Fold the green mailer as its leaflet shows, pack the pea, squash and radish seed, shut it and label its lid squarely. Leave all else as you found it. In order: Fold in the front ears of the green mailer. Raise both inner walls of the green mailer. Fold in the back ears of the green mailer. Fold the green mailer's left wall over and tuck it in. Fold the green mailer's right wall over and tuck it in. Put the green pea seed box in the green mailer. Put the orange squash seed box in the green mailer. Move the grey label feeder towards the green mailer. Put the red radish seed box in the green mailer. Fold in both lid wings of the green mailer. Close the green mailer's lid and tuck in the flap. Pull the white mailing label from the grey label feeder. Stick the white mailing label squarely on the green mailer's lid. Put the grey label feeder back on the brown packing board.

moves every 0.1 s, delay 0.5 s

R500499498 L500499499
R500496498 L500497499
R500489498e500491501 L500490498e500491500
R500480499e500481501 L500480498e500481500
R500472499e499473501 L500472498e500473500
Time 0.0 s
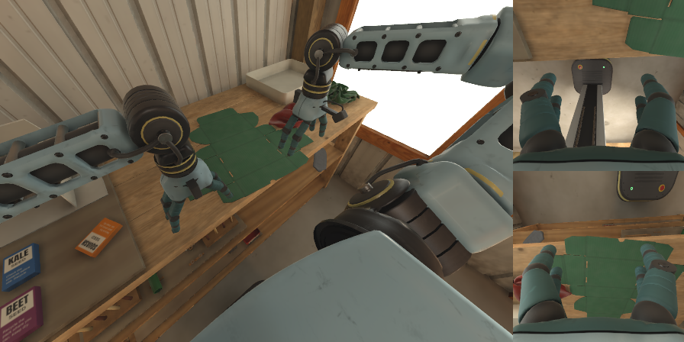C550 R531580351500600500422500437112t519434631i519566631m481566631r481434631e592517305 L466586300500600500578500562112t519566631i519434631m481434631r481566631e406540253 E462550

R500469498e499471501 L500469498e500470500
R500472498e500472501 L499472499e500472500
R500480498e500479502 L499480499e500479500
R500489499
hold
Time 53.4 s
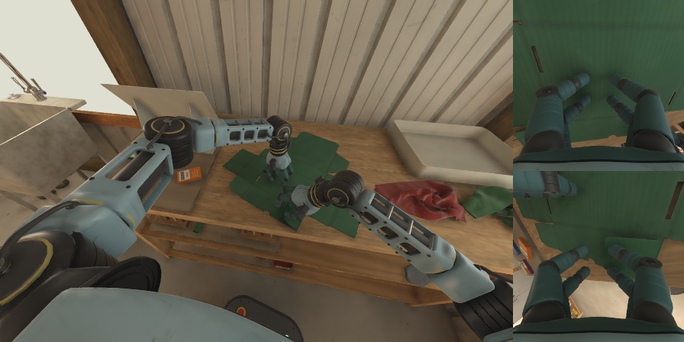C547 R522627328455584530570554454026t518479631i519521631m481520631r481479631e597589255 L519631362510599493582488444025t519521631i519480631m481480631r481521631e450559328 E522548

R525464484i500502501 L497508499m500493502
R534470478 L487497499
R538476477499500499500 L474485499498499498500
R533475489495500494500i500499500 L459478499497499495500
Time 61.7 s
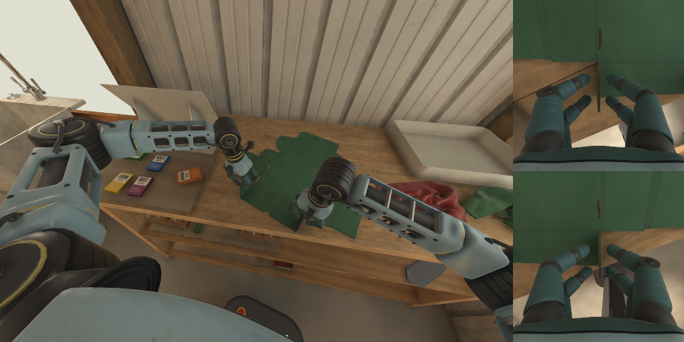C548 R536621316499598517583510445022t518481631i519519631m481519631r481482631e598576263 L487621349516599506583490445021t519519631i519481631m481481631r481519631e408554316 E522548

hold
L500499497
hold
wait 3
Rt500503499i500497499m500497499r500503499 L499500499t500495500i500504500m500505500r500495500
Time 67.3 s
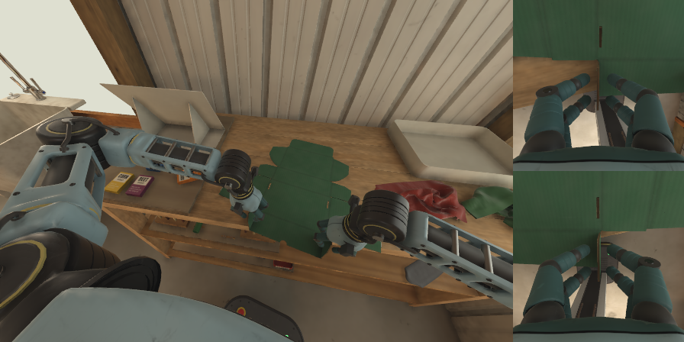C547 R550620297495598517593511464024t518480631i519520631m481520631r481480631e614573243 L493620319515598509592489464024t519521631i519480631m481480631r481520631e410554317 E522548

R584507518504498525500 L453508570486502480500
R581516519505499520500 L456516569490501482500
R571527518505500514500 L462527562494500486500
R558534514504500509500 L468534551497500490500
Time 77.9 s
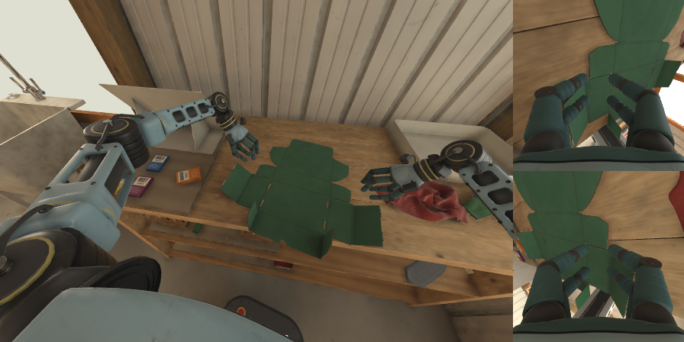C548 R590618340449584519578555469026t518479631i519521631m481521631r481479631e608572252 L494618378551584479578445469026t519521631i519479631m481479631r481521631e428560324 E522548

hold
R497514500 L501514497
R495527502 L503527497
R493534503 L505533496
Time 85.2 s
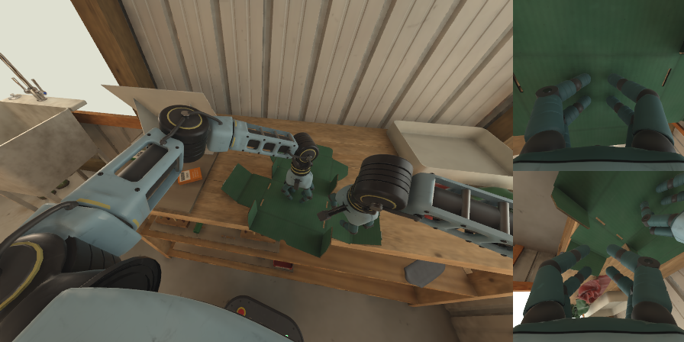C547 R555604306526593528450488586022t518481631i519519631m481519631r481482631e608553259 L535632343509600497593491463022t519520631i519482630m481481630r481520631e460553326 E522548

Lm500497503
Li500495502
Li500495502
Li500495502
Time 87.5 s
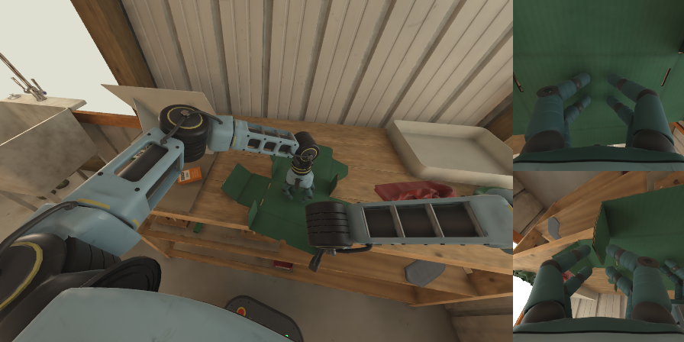C547 R549617300540587529421517559020t518482631i519518631m481518631r481482631e598544269 L535631343508600497593491463023t519520631i519481631m481480631r481520631e460553326 E522548

Rt500505500i500495500m500496500r500505500
Rt500505500i500495500m500496500r500505500 Li500493502
Rt500501500i500495500m500496500r500505500
Rt500499500i500495500m500501500r500505500
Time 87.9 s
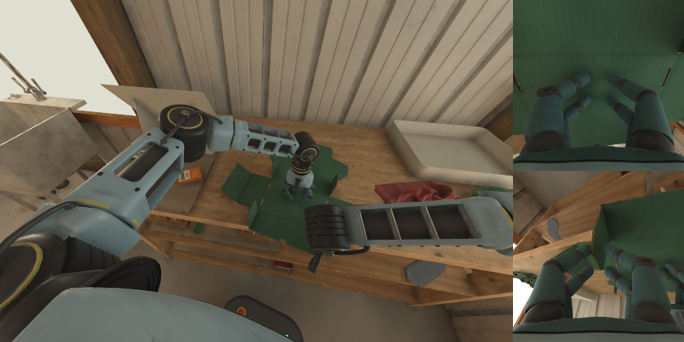C547 R549617300540587529421517559012t518486631i519514631m481515631r481486631e598544269 L535631343508600497593491463023t519520631i519481631m481480631r481520631e460553326 E522548

R500500501t500511495i500486493m500486493r500513493 Li500494502
Rt500521489i500474483m500473484r500525483
Rt500524486i500470478m500469480r500528479 Li500495502
Rt500520488i500474482m500474484r500523484
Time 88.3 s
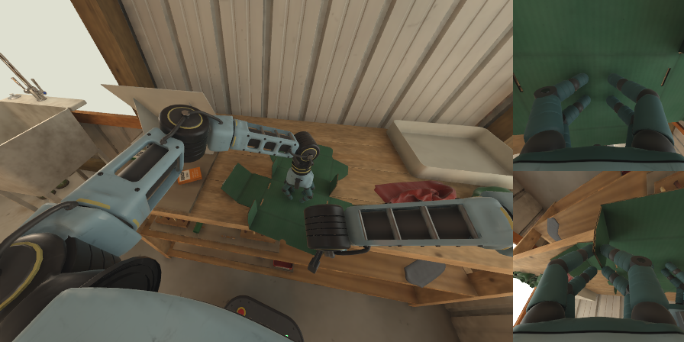C547 R549617300540587529421517558002t518491632i519509631m481512631r481492631e598544269 L535631343508600496593491463025t519520631i519479631m481480631r481520631e460553326 E522548

Rt500522487i500472480m500471481r500525481
Rt500524485i500469477m500468478r500528478 Li500495502
Rt500525484i500468475m500467476r500529476
Li500496502
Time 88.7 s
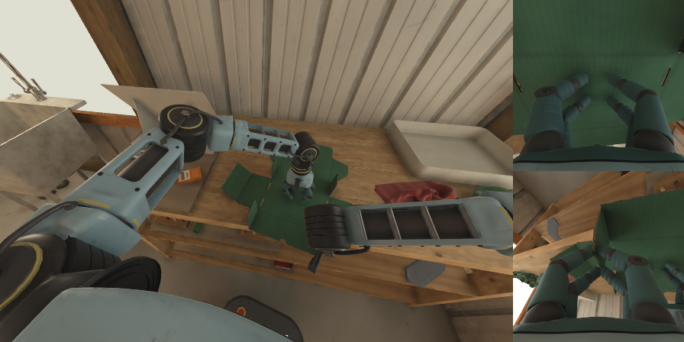C547 R549617300540587529421517558000t518492631i519505630m481508629r481498629e598544269 L535631343508600497593491463025t519520631i519479631m481480631r481520631e460553326 E522548

hold
R501498502500500501500 Lm500496502
R503495506502500502500
R505492511503499503500 Li500496502
R507491516505499503500
R510491521506498504500t501520489i500474482m500473483r500523484
R511492524508498504500i500473482 Li500497502
R512494527509497504500t501522486i500470478m500470479r500526480
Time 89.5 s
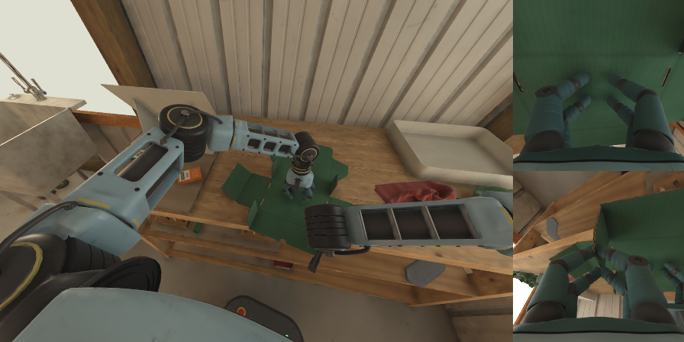C547 R550617300539587530420516558000t518492630i519505630m481508629r481499628e598544269 L535631343508600497593491463024t519520631i519479631m481480631r481520631e460553326 E522548

R512497528509497503500t500525485i500467475m500467476r500529477
R512501528509496501500 Lm500494502
R511506527510495500500t500524485 Li500497501
R510509525510495498500
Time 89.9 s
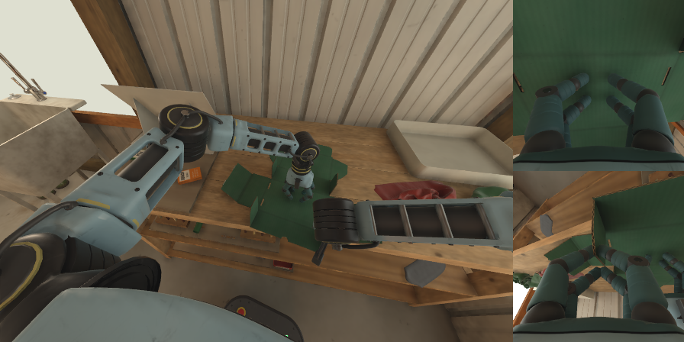C547 R552614305535587535419510557000t518492630i519506630m481508629r481498629e602543266 L535631343509600497593491463024t519520631i519479631m481481631r481520631e460553326 E522548

R509512522509496498500 Lm500493502
R507513517507497498500
R506512513506497498500 L497505498
L492489500i500497501m500492502
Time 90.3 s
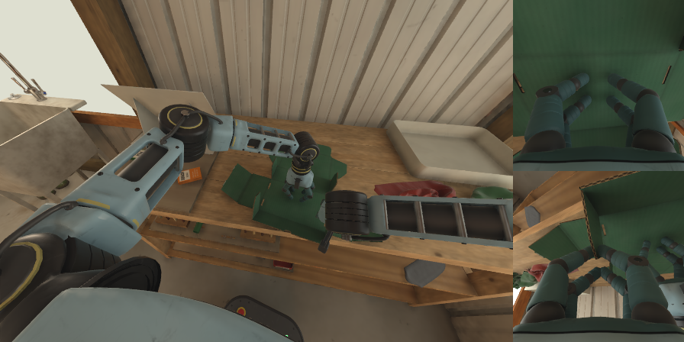C547 R555613315531584545416503554000t518493630i519505630m481508629r481498629e604542263 L535631343509600498592491463024t519520631i519479631m481481631r481520631e460553327 E522548

L485471505i500500501m500497501
L478456515498499500500t500499500m500497501r500499500
L474449526497500500500i500502499m500502499
L472455537496500502500i500502499m500503499
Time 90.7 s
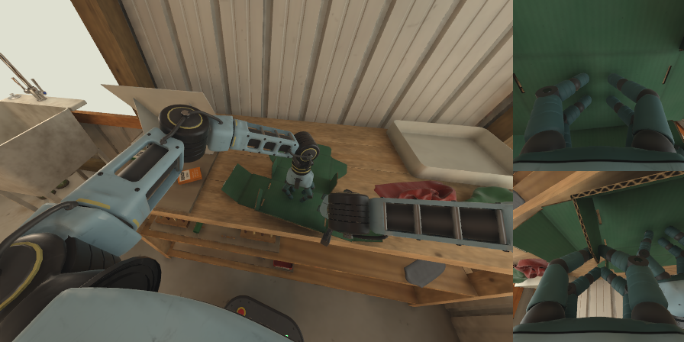C547 R557615320531580551414501551000t518493630i519505630m481508629r481498629e605544263 L535631343509600497592491463024t519520631i519480631m481482631r481520631e460553326 E522548

L472464547495501503500
L472471553495501504500
L472477556495501503500
L473486554496500503500
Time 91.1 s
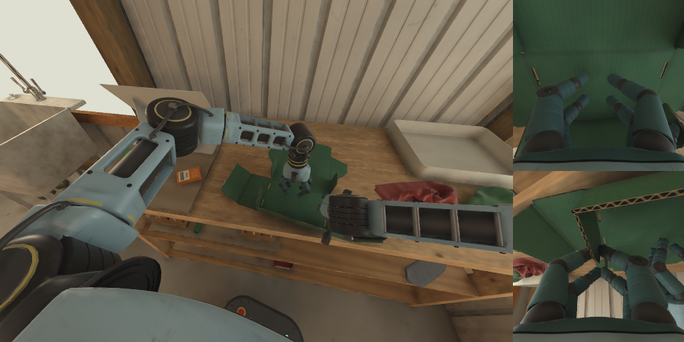C547 R557616320531579553414500550000t518493630i519505630m481508629r481498629e605544262 L530622346509599496593490464024t519519631i519479632m481478632r481519631e454548327 E522548

L476497549497500502500
L482503537
L488505524
L493503513
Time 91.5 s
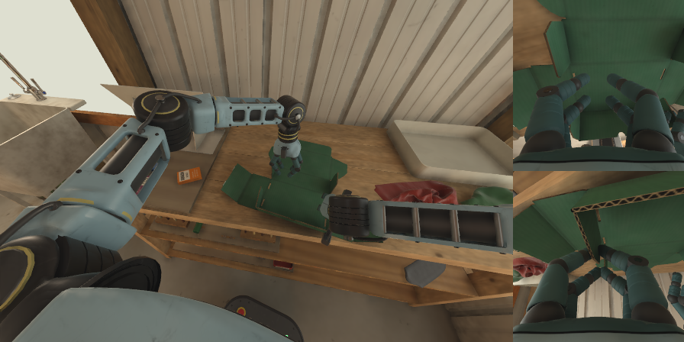C547 R557616320531579553414500550000t518493630i519505630m481508629r481498629e605544262 L520611363506599490593491463022t519519631i519481631m481480631r481519631e453546327 E522548

hold
Ri499468475
Ri499468475
Ri499468475
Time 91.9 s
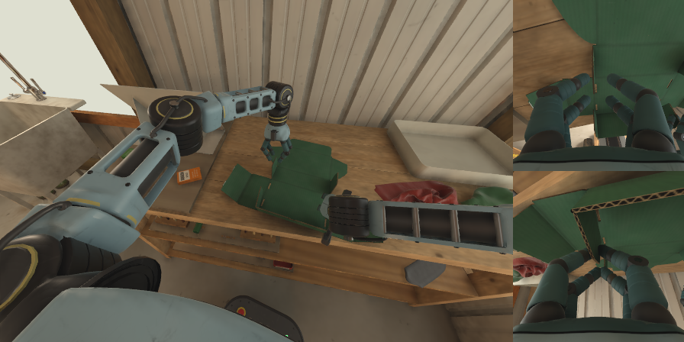C547 R557616320531579553414500550000t518493630i519505630m481508629r481498629e605544262 L515611374505599487593491464022t519519631i519481631m481480631r481519631e459549326 E522548

Ri499468475
Ri498468475 L500502499i500501500m500502500
Ri498468475 L500511497500499500500t500496499i500507498m500507498r500495499
Ri498468475 L500521496t500499500i500501500m500501500r500501500
Ri498468475 L500530494500498500500r500500501
Ri498468475 L500532494500498500500t500496501i500503501m500504501r500497501
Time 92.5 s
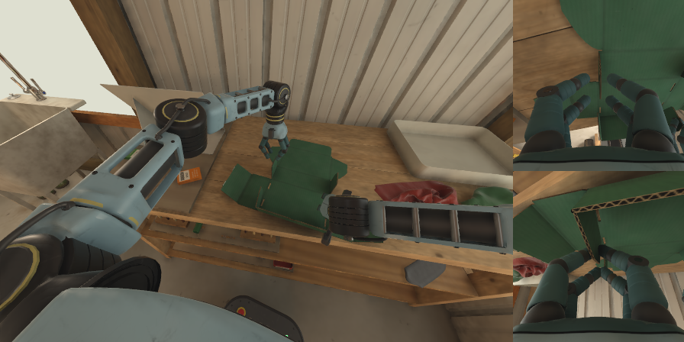C547 R557616320531579553414500550000t518493630i519505630m481508629r481498629e605544262 L514611375504599487593491464022t519519631i519481631m481480631r481519631e460550326 E522548

Rt502524486i498468476 L500525495500498500500
Ri498468476 Lt500495500i500505500m500505500r500495500
Ri498468476 L500506498t500494500i500506500m500506500r500494500
Ri498468475 Lt500494500i500506500m500506500r500494500
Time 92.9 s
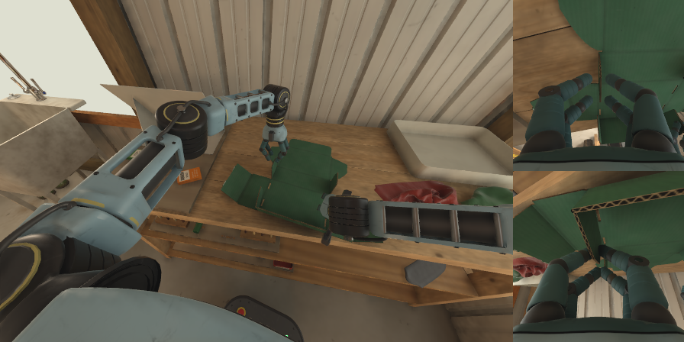C547 R557616320531579553414500550000t518493630i519505629m481508629r481498629e605544262 L514616375504599487593491465018t519517631i519483631m481483631r481518631e460552326 E522548

Ri498468475 Lt500494500i500505500m500506500r500494500
Ri498468476 Lt500495500i500506500m500505500r500494500
Ri498468476 Lt500498499i500502499m500503499r500498499
Ri498468476 Lt500489494i500516492m500518491r500485492
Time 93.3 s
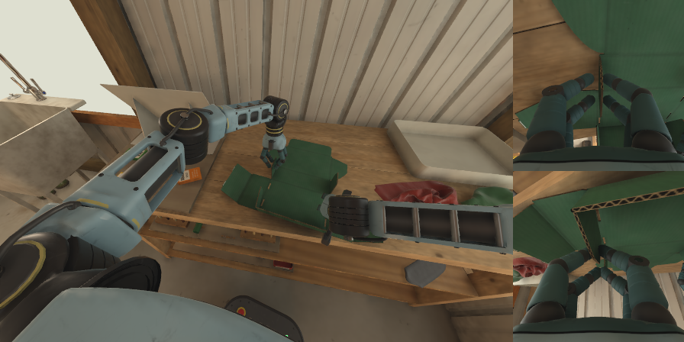C547 R557616320531579553414500550000t518493630i519505629m481508629r481498629e605544262 L514622374505599487594491466007t519511631i519488631m481489631r481513631e460554326 E522548

Ri498468476 Lt500479487i500529480m500531479r500472481
Ri498468476 Lt500474482i500536472m500538470r500465473
Ri498468476 Lt500475483m500537471r500466474
Ri498468476 L499499499i500535473
Ri498468476 L497498498502500495500t500476484r500467475
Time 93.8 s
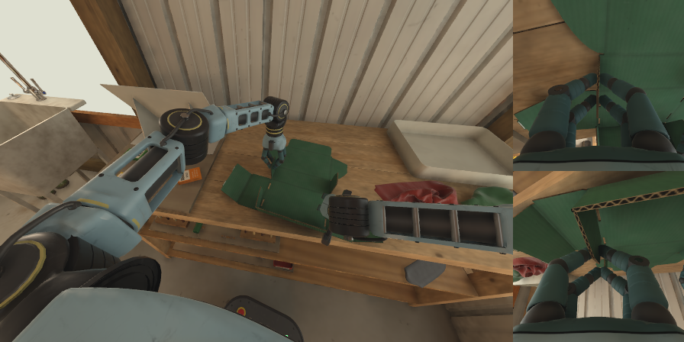C547 R558616320531579553414500550000t518493630i519505629m481508629r481498629e605544262 L514622374505599487594491466000t519508632i519492632m481492632r481508631e460555326 E522548

Ri498468476 L493497497505500489500
Ri498468476 L488496494510501481500
Ri498468476 L483495491514502473500
Ri498468476 L480495486521504468500e401496492
Ri498468476 L479495482526506465500
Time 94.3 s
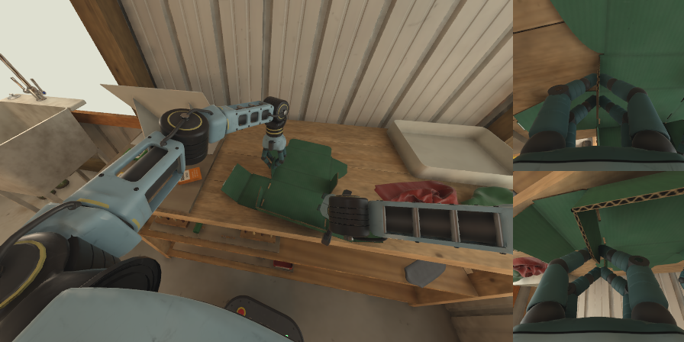C547 R557616320531579553414500550000t518493630i519505629m481508629r481498629e605544262 L514623374505599487593491466000t519506630i519494630m481494631r481506630e459554326 E522548

Ri498468476 L480496478532507467500
Ri498468476 L482497476536508469500
Ri498468476 L486499474538508473500
Ri498468476 L489501472538508476500e443529462
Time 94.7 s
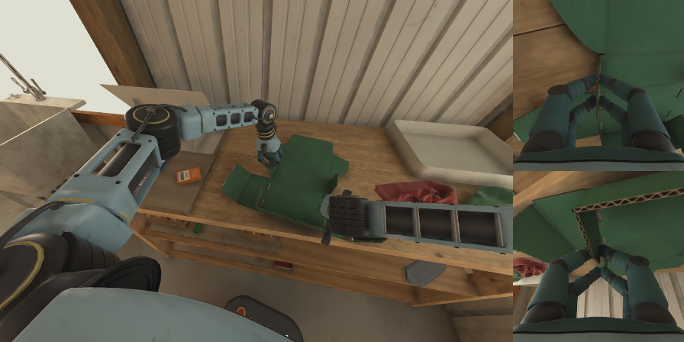C547 R558616320531579553414500550000t518493630i519505629m481508629r481498629e605544262 L510622372531595503588473460000t519506630i519493631m481494631r481506630e436553327 E522548

Ri498468476 L493501475532507481500e458535466
Ri498468476 L495502480525505486500e471533472
Ri498468476 L496502485519503490500e481527478
Ri498468476 L498503489515502493500e487527481
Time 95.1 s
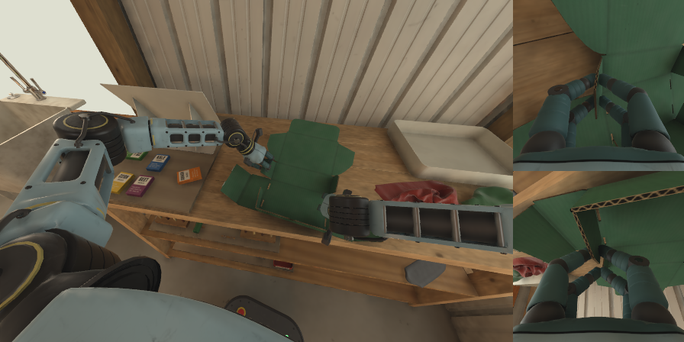C547 R558616320531579553413500550000t518493630i519505629m481508629r481498629e605544262 L506621368555578528576466445000t519505630i519493631m481494631r481506630e411554318 E522548

Rt501524485i498468476 L500502489513502494500e489533479
Ri498468476 L501502490513502494500e490544472
Ri498468476 L500503490514503494500e492557461
Ri498468476 L497505491516502493500e496565451
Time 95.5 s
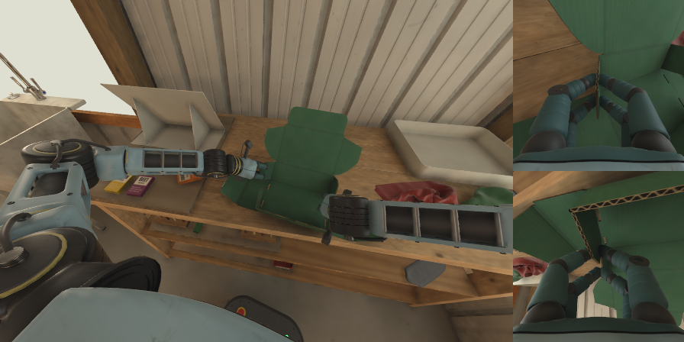C547 R558616320531579553413500550000t518493630i519505629m481508629r481498629e606544262 L504621362569557545568472432000t519505630i519493631m481494631r481506630e400564309 E522548

Ri498468476 L493507492517501493500e499565444
Ri498468476 L491508493518500493500e504559442
Ri498468476 L490510492521499492500e510556438
Ri498468476 L491512491524499491500t500476485i500535472m500534473r500465474
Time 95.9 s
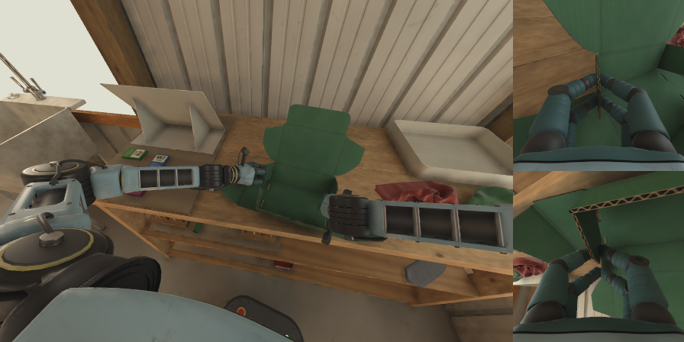C547 R558616320531579553413500550000t518493630i519505629m481508629r481498629e606544262 L505621359574545551564479426000t519506630i519493631m481495630r481507630e397575302 E522548

Ri498468476 L491512491523498492500
Ri498468476 L493511493520498493500
Ri497468476 L495508495514498495500
Ri497468476 L497506497509499497500
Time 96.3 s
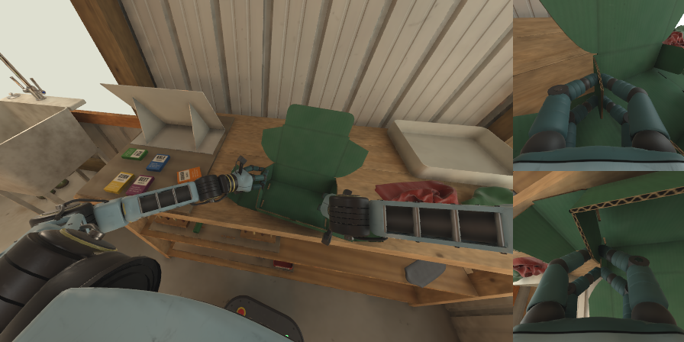C547 R558616320531579553413500550000t518493630i519505629m481508629r481498629e605544262 L504622357577531555561486422000t519506630i519494630m481495630r481507630e397593286 E522548

Ri497468476 L498504498505499498500
Ri497468476
Ri497468476
Ri497468476
